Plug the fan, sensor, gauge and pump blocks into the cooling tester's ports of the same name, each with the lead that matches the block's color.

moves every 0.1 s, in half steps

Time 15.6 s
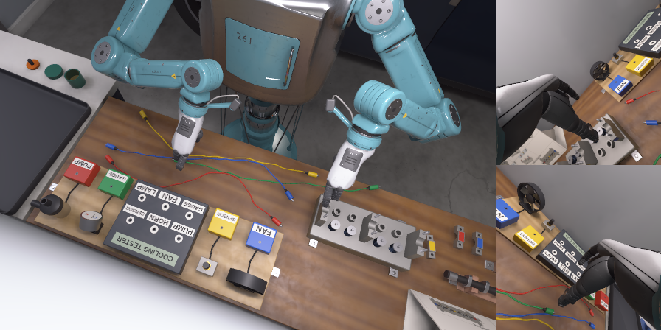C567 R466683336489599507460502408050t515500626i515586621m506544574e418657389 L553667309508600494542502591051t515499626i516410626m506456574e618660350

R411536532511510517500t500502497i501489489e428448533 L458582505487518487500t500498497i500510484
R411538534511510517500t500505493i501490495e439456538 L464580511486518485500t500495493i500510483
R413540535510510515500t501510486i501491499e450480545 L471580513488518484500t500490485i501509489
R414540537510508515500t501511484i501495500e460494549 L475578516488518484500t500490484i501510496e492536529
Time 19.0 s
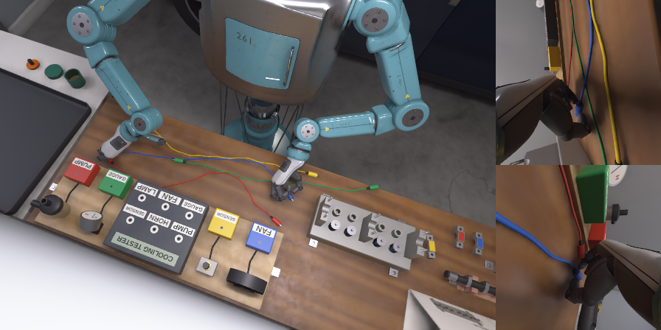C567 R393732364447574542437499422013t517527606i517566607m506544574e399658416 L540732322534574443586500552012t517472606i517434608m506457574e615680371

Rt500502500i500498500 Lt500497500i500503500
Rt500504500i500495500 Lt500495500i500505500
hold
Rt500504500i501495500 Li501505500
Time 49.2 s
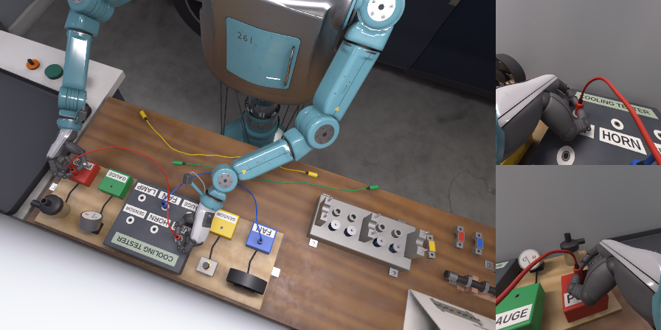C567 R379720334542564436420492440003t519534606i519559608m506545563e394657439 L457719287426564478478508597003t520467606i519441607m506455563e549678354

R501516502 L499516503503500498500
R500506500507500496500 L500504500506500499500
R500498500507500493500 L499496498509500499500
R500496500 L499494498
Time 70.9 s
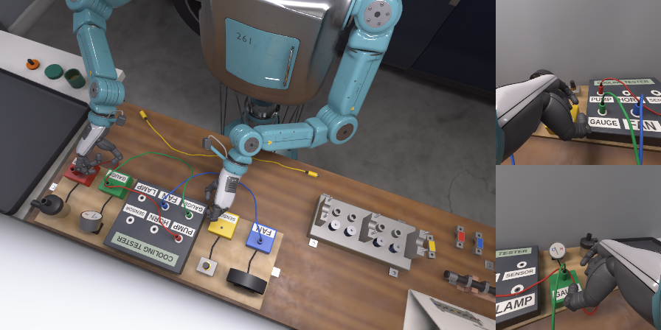C567 R404707335524587457414498449028t516517606i516576607m506544574e393655439 L480709309449585486487509599012t517473606i517434608m507456574e569689364

R511460571534496521500t500503500i500497500 L591476537501508460500e553492479
R512470573533498522500t501505500i501492500 L591482537499508461500
R513476574532498520500i501495500 L593488539501510460500
R515482578533498519500i501495500 L594492538501510460500
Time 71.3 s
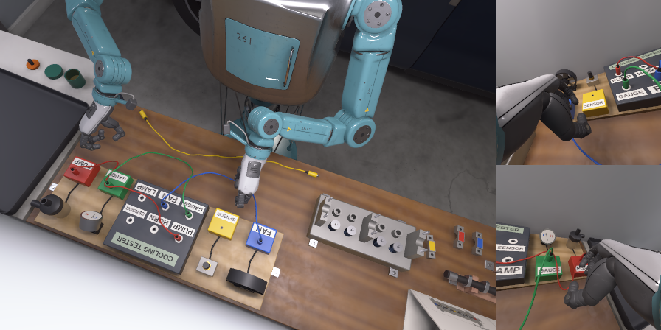C567 R406700352510597479415497447021t517521606i517570607m506544574e390648442 L500705317475596488497512599012t517473606i517434608m507456574e580687361

R518490578533498519500t500502500i500496500 L594496538501508460500
R517498577532498520500 L593500539501508460500
R519506576532498520500t500499500i500498500 L593504539499508461500e551484494
R520514574533498519500t500505498i501493498m500500498 L593508539499508461500e554482497
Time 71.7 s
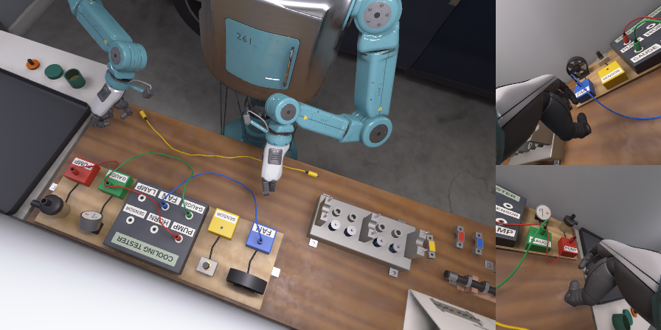C567 R409699370495600502416497445018t517523606i517567607m506544574e390647442 L521705325502599488507512599012t517473606i517434608m507456574e591685360

R522522573533498519500t501504500i500499500m500499500 L594514538501508460500
R520534570532500520500t500504499i500496499 L593520539501508460500e548504539
R519542564532500520500t501508498i501494498m500500498e513532480 L587524538500508462500e542522568
R516542549527498516500t500500501i499502501m500500501e505508462 L572526533501506467500e538516561
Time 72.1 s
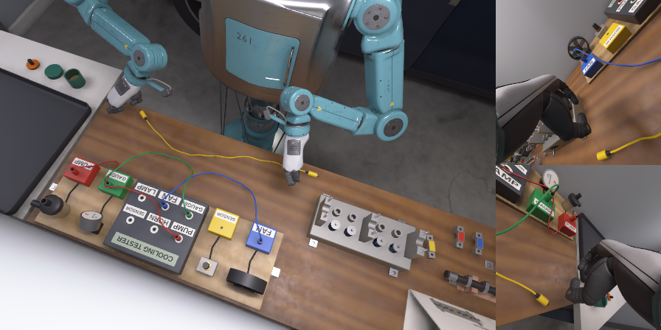C567 R413706386481595525417498444009t517528605i518562606m506543573e392652440 L541708334529595487516509598012t517473606i517434608m507456574e602685367

R514540534522498512500t500499501e495478442 L558526525499504472500e534500535
R510540527519500512500i499506502e495464428 L549526519500504477500e532494525
R506548525523500514500e503474414 L550538520500506474500e530500540
R505564523529498517500e520494403 L553558524499508468500e524510561
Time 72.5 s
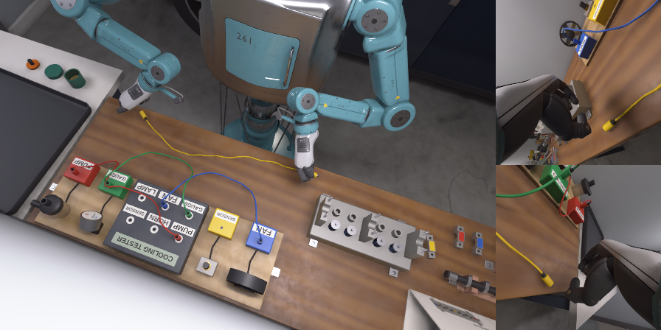C567 R415714393472588539418499443012t517528606i517566608m506543575e392647425 L554714338546587485522505598012t517473606i517434608m507456574e609685375

R505564516530498519500e532508404 L542562521499508465500e509514563
R504548507527498516500e536510418 L521550511499506468500e489518547
R501526502519500512500e527504445 L505530504500504477500e481514526
R500512500e513502475 Le490508511
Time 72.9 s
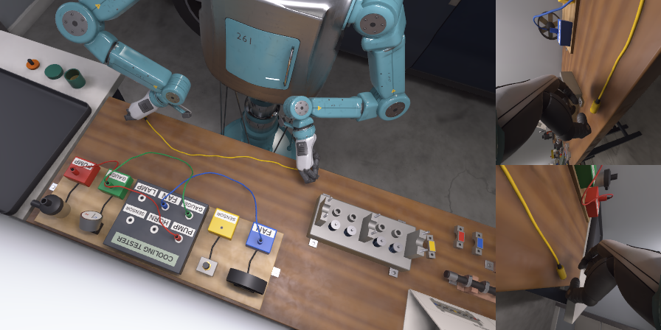C567 R415724395461575554419499442012t517528606i517567608m506543575e398649408 L560724341564575482527500596012t517473606i517434608m507456574e608688385

L500502500
L500500500
hold
hold
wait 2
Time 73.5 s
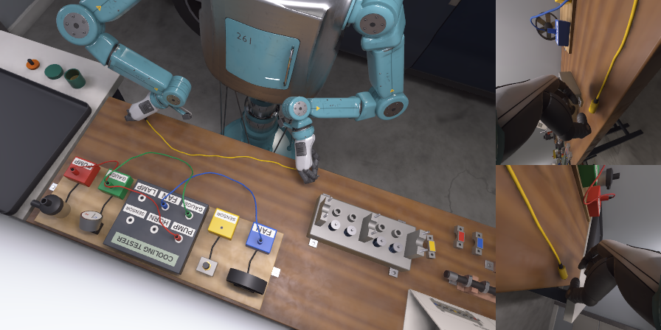C567 R415724395461574554418500442012t517528606i517567608m506543575e398649408 L560724341564574482527500596012t517473606i517434608m507456574e608689386

R501512502 L499514503500506500500e507500515
R502526503502502499500 L499526503500512500500e510500527
R502532503 L499534503e508500524
R500532500500500500500 L498532501500504500500
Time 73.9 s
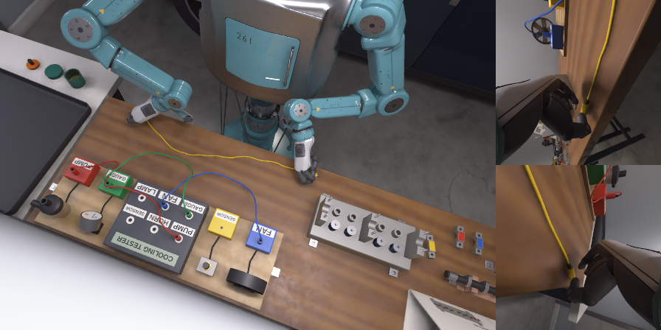C567 R415730396462574555418501443012t517528606i517567608m506543575e400651407 L560730342564574479532500595012t517473606i517434608m507456574e609689389

R499526498 L500526500
R500516500 L500516500
hold
R500502500 L500502500
Rt500503500i500497500 Lt500498500i500503500
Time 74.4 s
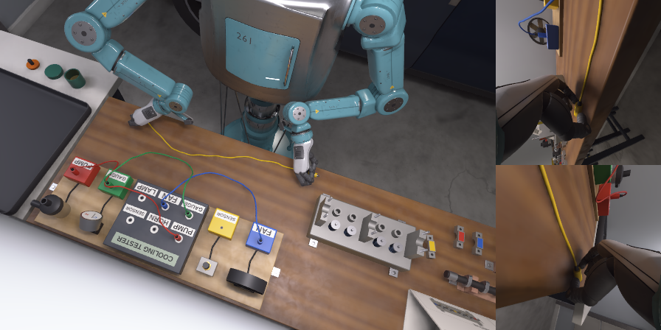C567 R415733396462574555418500443012t517528606i517567608m506543575e401653407 L560733341563574478532500595012t517473606i517434608m507456574e609689390

Rt501505500i501495500 Lt501495500i501505500
Ri501495500
Rt500503500i500495500 Li501505500
Ri500495500 Li500505500
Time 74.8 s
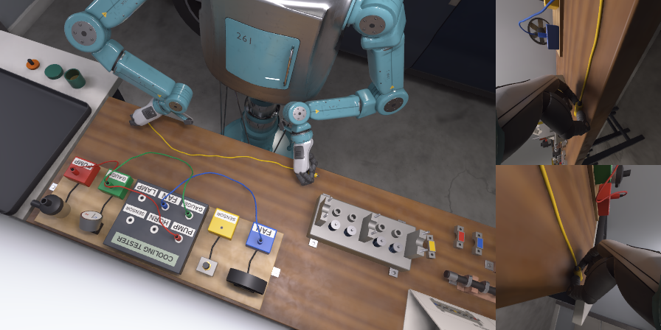C567 R415733396462574555418500443005t518532606i518561608m506543575e401653407 L560733341563574478532500595006t517468606i518438608m507456574e609689390

Rt500501500i501495500 Lt500498500i500505500
Rt500499499i500498499 Lt500501500i500501500
Rt501504497i501495496m500500497 Lt501498498i501503498m500500499
Rt501509495i502492494 Lt501494496i501507496m500500497
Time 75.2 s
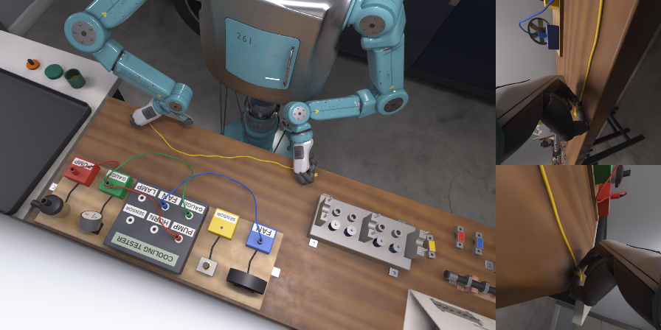C567 R415733396462574555418500443004t518532606i518559607m507543573e401653407 L560733341563574478532500595004t518468606i518441607m507456573e609689390

Rt501510495i502491495m500500497 Lt501490495i502510494
Rt501509496m500500497 Lt500493497i501508496m500500497
Rt500505498i500494497m500500497 Lt501492496i502509495m500500497
Rt500504499i500495498m500500497 Lm500500497
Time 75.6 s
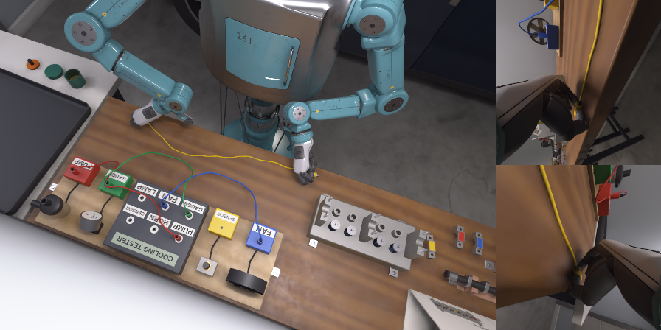C567 R415733396462574555418500443003t518533606i518559608m507543569e401653407 L560733342563574478532500595003t518467606i518441607m507456569e609689390

Rm500500497 Lm500500497
Rm500500497 Lm500500497
R500498500t500504498m500500497 L500500500501500502500
R500488500491502496500 L502490499500496512500m500500497
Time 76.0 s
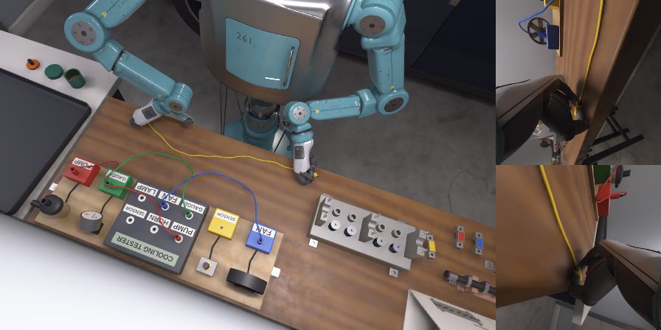C567 R415732396462575555418500443003t518533606i518559608m507543566e401653407 L560733342562575479532500595003t518466606i519441607m507456566e609689390

R499474498479506492500m500500497 L501478497499494522500
R499454491470508490500 L493460493499490529500t500496498i501507497m500499498
R500438477466510491500 L484444486498488534500t499499499i500504498m500499498
R502430458465510489500m500502499e474456523 L474436476500488538500
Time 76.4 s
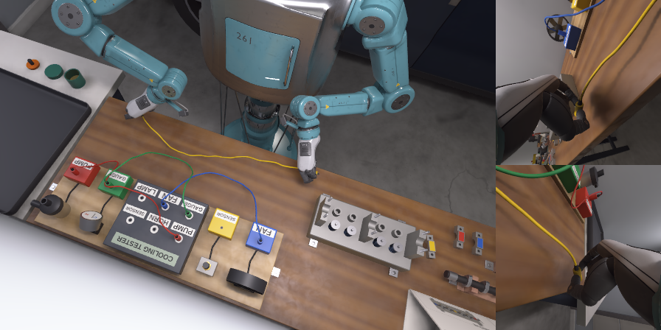C567 R416722391470588538414494449003t518533606i518559608m507543563e395647414 L557724340545587482524507597003t518467606i518441607m507455563e612687391

R505430443465510489500i501494497e480456513 L462434469500488538500
R505434433465510489500e485464507 L452438464498488539500
R505438429465510489500e491470501 L447446460497488537500
R505444424465510489500 L445452457499488536500
